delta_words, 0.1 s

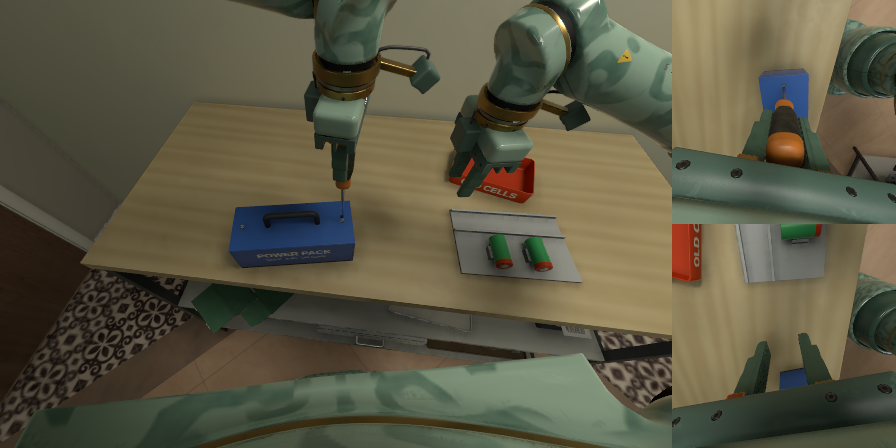R 212 330 299, 0 100 0, 8 0 -100, 34. L 10 280 285, 0 100 1, -22 1 -97, 28. Base. Camera 521, 0 84 54, 100 0 0

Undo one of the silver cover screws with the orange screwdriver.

R right 0 L up 1 away 1 tipnear 1 cw 28 close 28 B500500500
